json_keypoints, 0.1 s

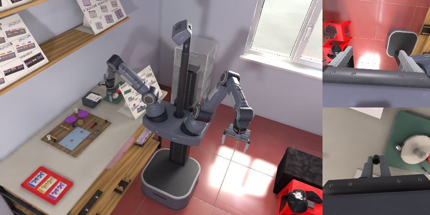R -7 -613 66, 0 0 -100, -92 -40 0, 15. L 342 463 407, 0 0 -100, 0 -100 0, 110. Base. Camera 1376 497 1441, -70 -32 -64, -45 89 4
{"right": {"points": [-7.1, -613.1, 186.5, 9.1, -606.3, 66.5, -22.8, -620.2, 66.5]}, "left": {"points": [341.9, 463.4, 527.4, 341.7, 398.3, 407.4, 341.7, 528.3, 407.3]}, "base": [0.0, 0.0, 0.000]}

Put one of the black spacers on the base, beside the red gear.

{"right": {"points": [-65.2, -611.4, 192.0, -52.6, -605.1, 72.0, -77.4, -618.0, 72.0]}, "left": {"points": [342.2, 463.3, 527.2, 341.9, 398.3, 407.2, 341.9, 528.3, 407.2]}, "base": [0.1, 0.0, 0.000]}
